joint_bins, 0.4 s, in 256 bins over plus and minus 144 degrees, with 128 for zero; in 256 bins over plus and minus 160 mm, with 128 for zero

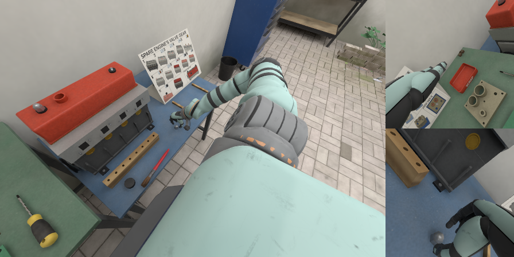R joints 17 81 -61 103 15 -25 83, 367 -418 738, -1 0 -100, 100 9 -1, 19, tips 12 17 104, 13 62 105, 5 36 62. L joints 43 98 -24 124 106 -74 55, 437 325 1107, -1 1 -100, -98 21 1, 25, tips 46 -87 63, 22 -120 81, 4 -129 86. Torso joints 277. Base. Head -56 53. Camera 79 -61 1392, 26 -49 -83, -82 -56 8

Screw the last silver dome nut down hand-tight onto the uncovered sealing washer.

127 124 129 123 125 131 127 61 128 128 128 128 128 128 128 128 128 128 128 128 128 128 128 128 77 128 128 128 128 128 128 128 128 128 128 128 128 128 128 128
